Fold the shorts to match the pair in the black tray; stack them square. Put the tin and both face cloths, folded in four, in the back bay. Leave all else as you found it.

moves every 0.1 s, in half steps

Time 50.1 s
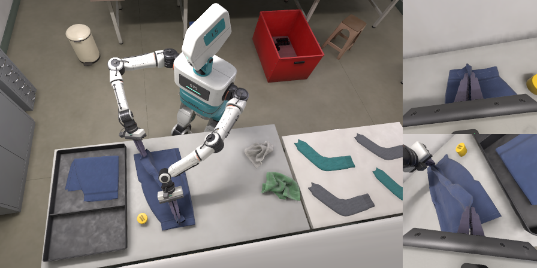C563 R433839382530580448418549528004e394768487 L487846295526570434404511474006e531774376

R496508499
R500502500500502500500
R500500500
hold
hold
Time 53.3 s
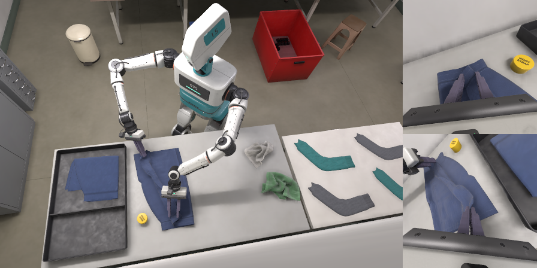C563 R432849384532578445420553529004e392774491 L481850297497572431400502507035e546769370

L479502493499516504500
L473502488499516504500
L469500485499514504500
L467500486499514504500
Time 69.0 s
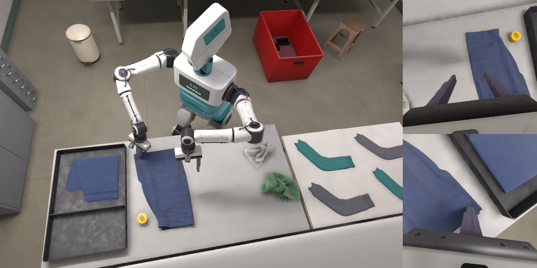C563 R422854386485596477417500556000e406760466 L501809349505595469401500484085e572739374

R471496520
R473496520
R475496518
R482496516
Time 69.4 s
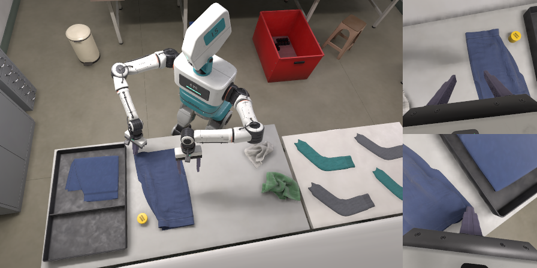C563 R416853391485596477417500556000e402759471 L501809349505595469401500484085e572739374

R488494511
R494490508
R498484506500502500500
R501480506
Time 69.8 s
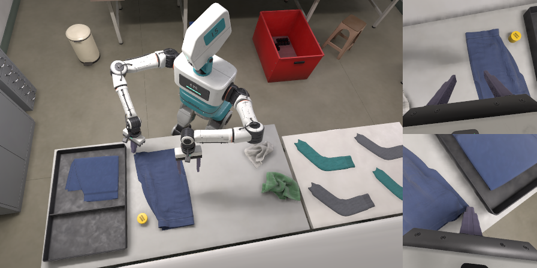C563 R415851393485596477417500556000e401758474 L501809349505595469401500484085e572739374

R502476504e501482506
R502472504e501482506
R502468504e501484506
R505468504e501480508
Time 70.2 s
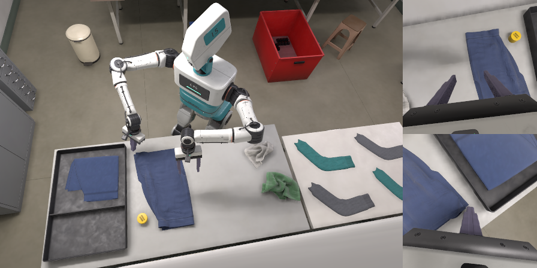C563 R415845394484596477418500557000e401755475 L501809349505595469401500484085e572739374

R506466502
R506470502
R504472501
R503480503
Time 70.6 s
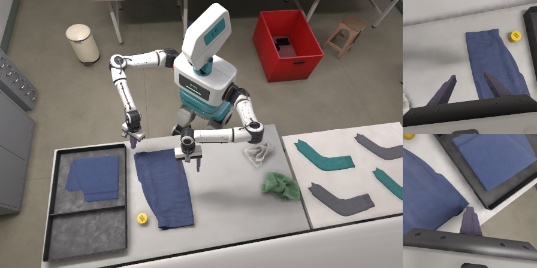C563 R416838394484596477418500557000e401751477 L501809349505595469401500484085e572739374

R502486501
R501492498
hold
hold
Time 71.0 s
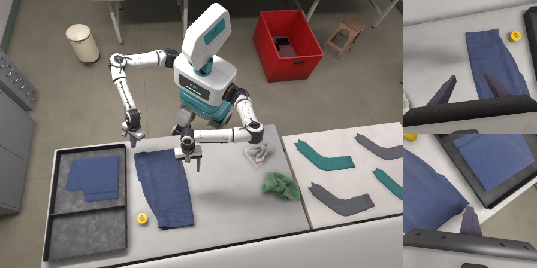C563 R416836394485596477418500557000e401750477 L501809349505595469401500484085e572739374

hold
R503498500500496500500 L497502500
R507496498500490500510 L493504502502496501500
R510494498500486500509 L489504504506494502500
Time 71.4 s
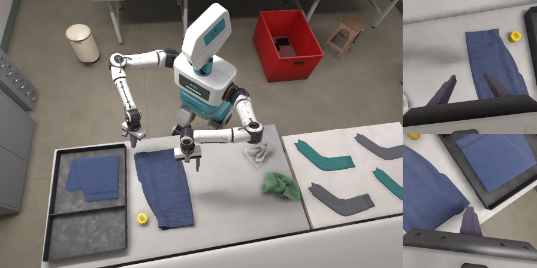C563 R417835394486596477415500552000e401750477 L500809349505595470402500483085e571739374

R513494497503482500514 L485506506507492504500
R515492497503476500500 L482508506507490504500
R518490497503472500511 L479510506507488504500
R519490495502472501500 L478510508509488505500
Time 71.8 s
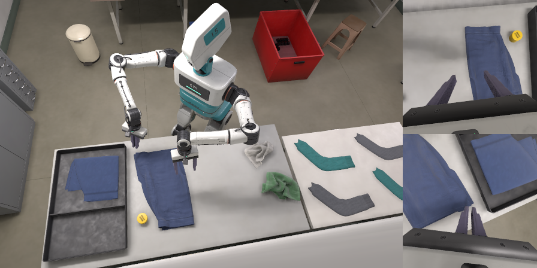C563 R421833393490597476407499536020e401750477 L495811351504597477403498475085e568740373

R519490495502472501519 L478510508509488505500
R519488495503472500500e501498498 L479510506509488505500
R519488495501472498507e503496497 L476508507509488505500
R519488495501470498500e503496497 L476508507509488505500
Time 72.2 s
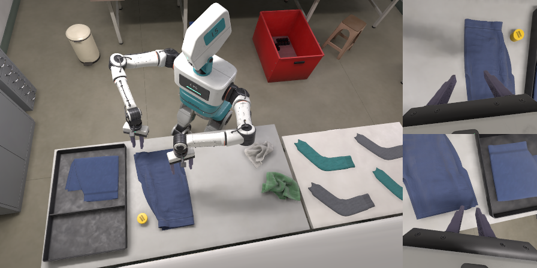C563 R426831392495597476401499514035e401750477 L490813352503599484406497465085e563742373

R519488495503470500507 L478510508509488505500
R519488495502472501500 L478508505509488505500
R518490497502472501507 L476510507511488506500
R518490497503472500500 L476510507509488505500
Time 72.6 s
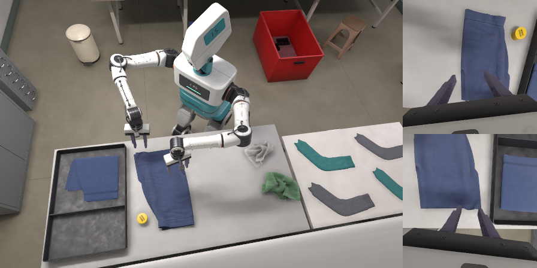C563 R430828391500597477400498492049e402750476 L485815354500600492410497456085e560744372

R519490495503472500507 L478508508509488505500
R519488495503470500500 L478508508509488505500
R520488498503470500508 L476508507509488505500
R520490498501472498500 L476508507509488505500
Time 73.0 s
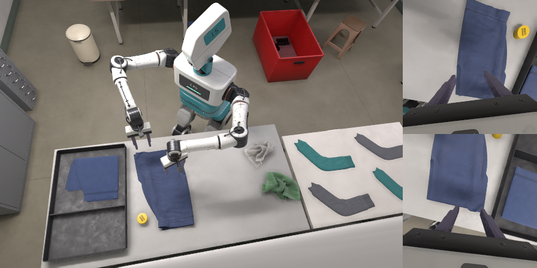C563 R434826390505598479405499470064e403751474 L480817355498600499415497448085e556746372

R518490497501472498507 L476510507509488505500
R518488497502472501500 L476510507509488505500
R518488497502472501507e510494488 L478508505509488505500
R519490495503472500500 L478508505509488505500
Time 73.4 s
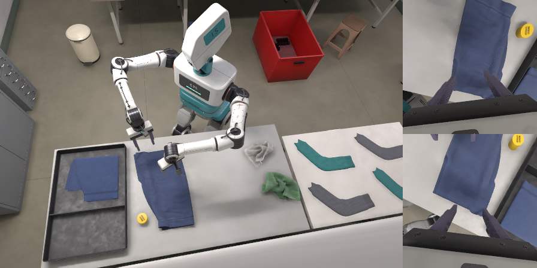C563 R438823390510598482414499450078e404751472 L475819357494600506420498440085e552749372

R518488497503472500504 L478508508509488505500
R515490497502476501500 L479508506509488505500
R514492499500480500503 L483506504506490505500
R510494500500484500500 L487504503503494503500
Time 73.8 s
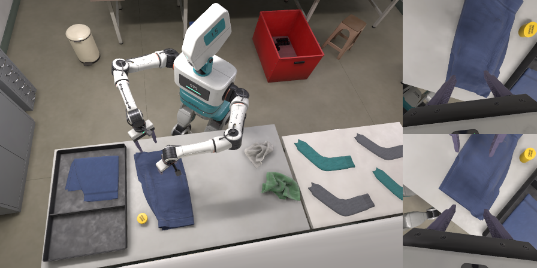C563 R441821389512598485424500435085e406751469 L471821358490599510425499434085e550751371

R506496499500488500500 L492502504503496503500
L496502502
R501500498
hold
hold
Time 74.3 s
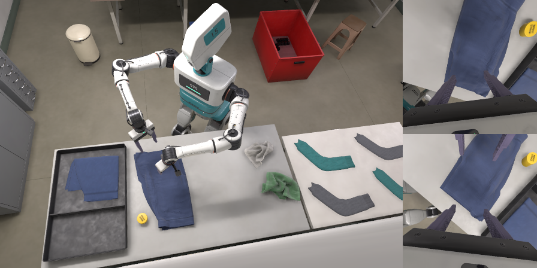C563 R442821389513598486426500432085e406752469 L470821358489599511426500433085e550752371

hold
B499500494
B498500485
B496500474
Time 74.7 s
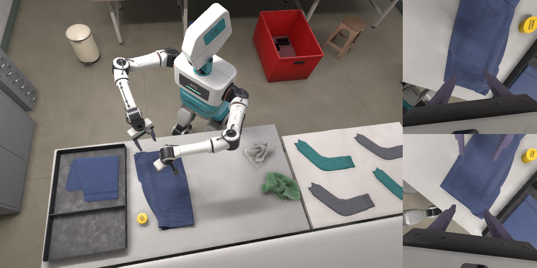C563 R439821392512598485424500435085e406752471 L467821360489599512424500435085e548752371

R499500502 L499498502 B495500464
L497498503 B493500454
R499500502 B492501446
L499500502 B491501438
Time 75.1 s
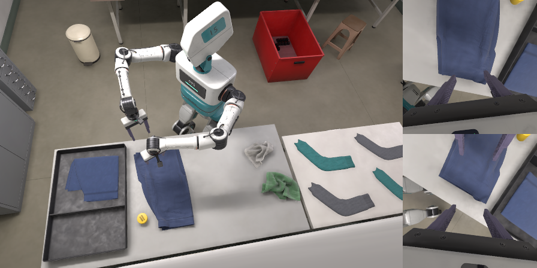C563 R428821408510598483415500447085e406752490 L450821373491599513415500447085e533752371

B491501432
R499500502 B490500428
L499500502 B489500425
L499500502 B489501423
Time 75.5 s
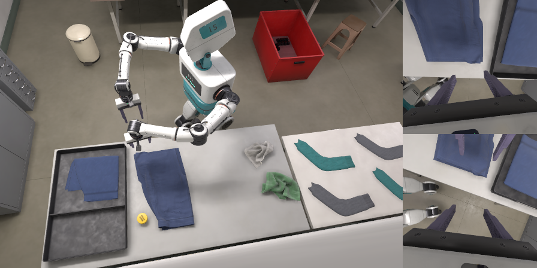C563 R415821436506598481406500467085e412752520 L428821396495599515405500468085e510752376

B489501422
B489501424
B489501427
B490501431
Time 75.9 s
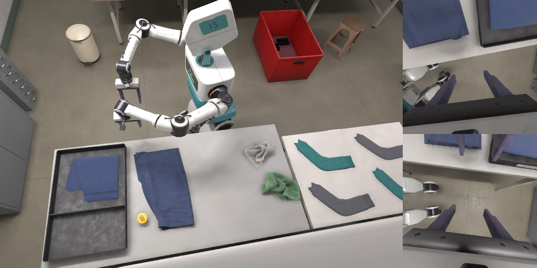C563 R409821466502598480401500490085e426752549 L413821425498599516400500490085e487752386

L501500498500500500500 B491500437
B492500444
B493500452
R501500498 B495500462
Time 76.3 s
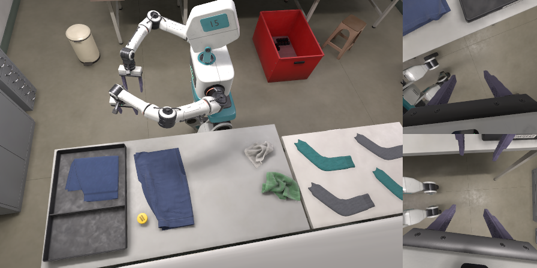C563 R409821488498598480400500506085e440752568 L406821446501599515400500507085e472752397

L500500497 B496500472
R500500497 L500500497 B497501482
B499500492
R500500497 L500500497 B504500499
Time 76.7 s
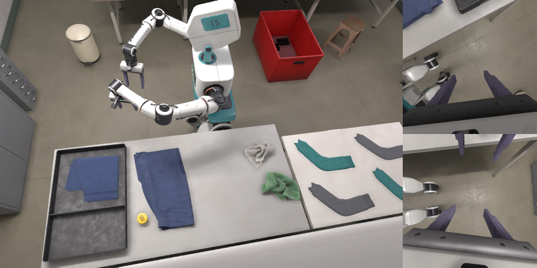C563 R410821494497598481401500511085e446752574 L405821452502599515401500511085e467752401

B511500501
L498502499 B519500500
B527500500
B535500500
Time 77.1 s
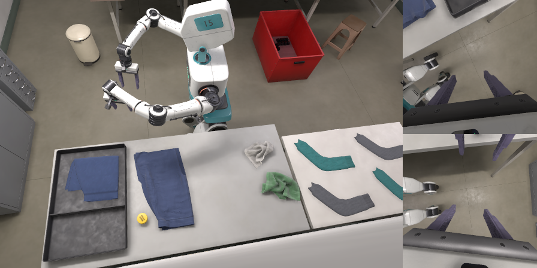C563 R400821492497598481401499511085e438752572 L396821451501599516401500511085e460752400

B541500500
B547500500
B553500500
B559500500
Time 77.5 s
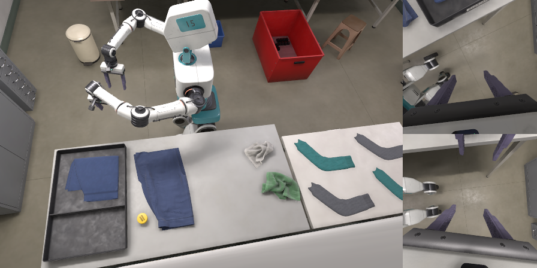C563 R379821490497598481401499511085e418752570 L374821448501599516401500511085e439752397

B562500500
B565500500
B567500500
B569500500
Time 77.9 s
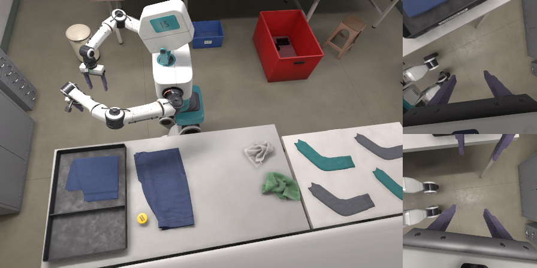C563 R349821486498598481401500511085e389752566 L345821444502599516401500511085e411752394

B570500500
B569500500
B567500500
B564500500
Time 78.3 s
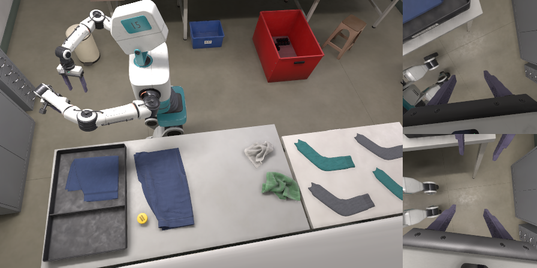C563 R319821482498598481401500511085e359752562 L314821440502599516401500511085e380752390

B561500500
B557500500
B551500500
B545500500
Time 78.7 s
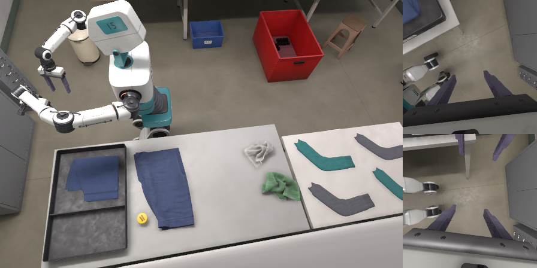C563 R295821479498598481401500511085e333752559 L290821437502599516401500511085e355752387

B539500500
B532500500
B525500500
R503498500500500500500 B517500501
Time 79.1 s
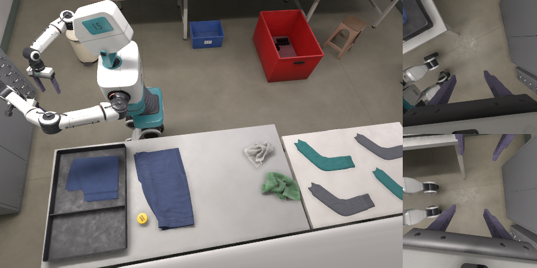C563 R281821477498598481401500511085e319752557 L277821435502599516401500511085e340752385

B509500501
B502500501
B500500505
B500500511
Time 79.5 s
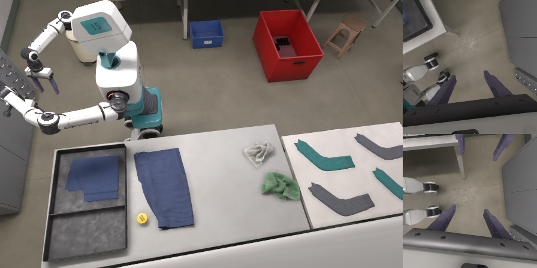C563 R281821476498598481400500509085e316752556 L276821434501599515401500510085e339752384

B501500517
B501500523
L501500498 B501500528
B501500534
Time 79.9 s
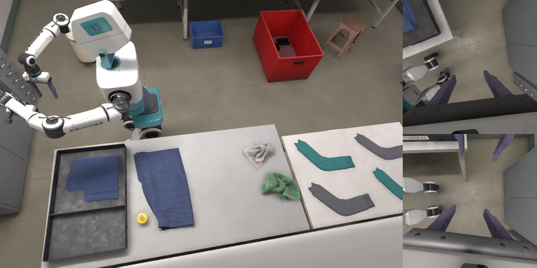C563 R281821466500598481400500502085e311752549 L280821424500599516400500503085e345752379

R500500497 B502500539
B502500544
B502500549
L501500498 B501500554
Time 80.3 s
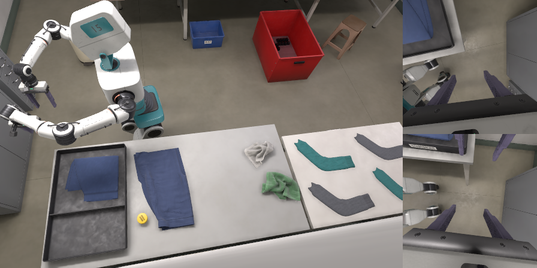C563 R284821447502598481401500488085e302752535 L289821406498599516401500488085e359752371

B501500558
B502500562
B503500566
B503500570
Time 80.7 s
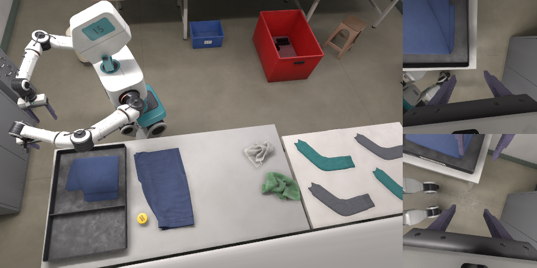C563 R292821423506598482405500468085e292752513 L305821383495599515405500469085e380752364

R501500498 B502501573
L501498498 B502501575
L501498498500498500500 B502500578
B503500580
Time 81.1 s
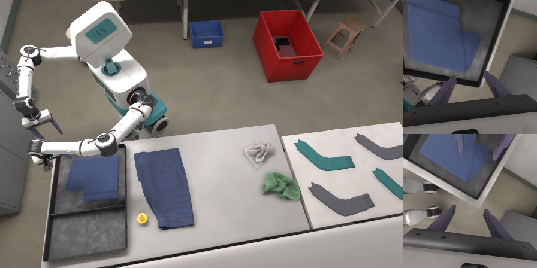C563 R308821397510598484415500447085e287752485 L330821361491599513415500447085e407752360

B503500581
B503500582
B502500584
B502500584
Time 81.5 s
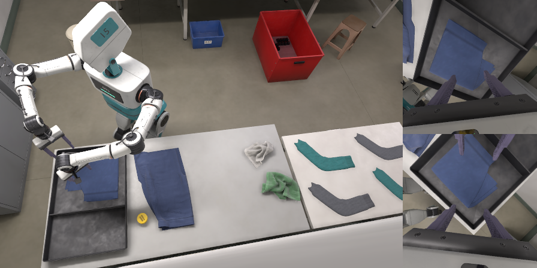C563 R332821373514598487432500427085e289752454 L362821344488599511432500427085e437752363

B503500584
B503500584
B503501583
B503501581
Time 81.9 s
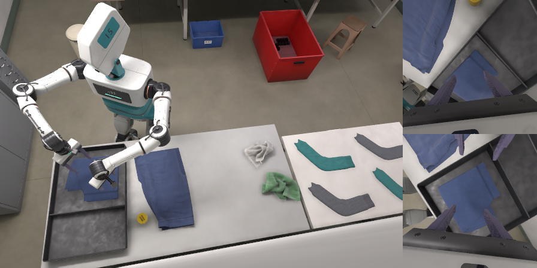C563 R361821357517598491453500412085e299752423 L398821336486599507453500412085e465752373

B503500580
B502500578
B502500575
B502500572
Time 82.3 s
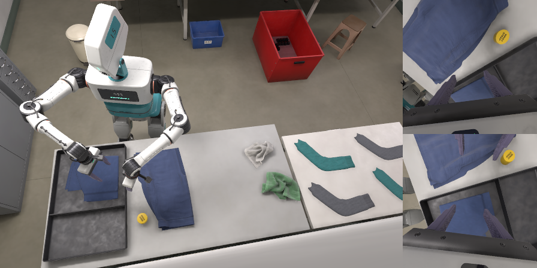C563 R391821348518598495475500403085e315752398 L431821338484599504475500403085e488752390

B502500570
B502500567
B502500562
B502500558
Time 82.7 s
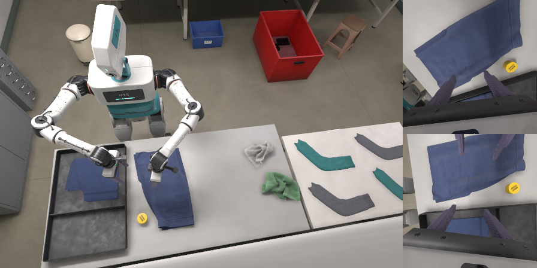C563 R417821347519598499495500400085e333752380 L459821345484599501495500400085e505752408

L497500500 B502500554
B502500550
R498500499 B502500544
B501500539
